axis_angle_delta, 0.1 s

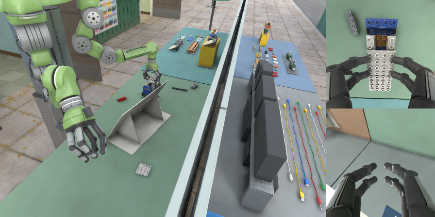R 559 -503 391, 63 -39 -67, 5 88 -47, 16, tips 18 -16 147, 18 16 147, -18 16 146, -18 -16 146. L 348 451 104, 1 1 -100, -100 -1 -1, 46, tips 19 31 134, 18 -31 133, -18 -32 133, -18 32 133. Base. Camera 874 -809 880, -25 75 -61, 94 35 5

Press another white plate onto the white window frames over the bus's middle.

right position: 0.0 0.0 0.0; rotation: -0.70 0.71 -0.05 0.1; gripper: 1.6; thumb: 0.0 0.0 0.0; index: 0.0 0.0 0.0; middle: 0.0 0.1 0.0; ring: 0.0 0.0 0.0
left position: 0.0 0.1 -0.1; gripper: 3.1; thumb: 0.0 -1.1 -0.5; index: 0.0 1.6 -0.5; middle: 0.0 1.8 -0.7; ring: 0.0 -1.6 -0.4
base: 0.0 0.0 0.0
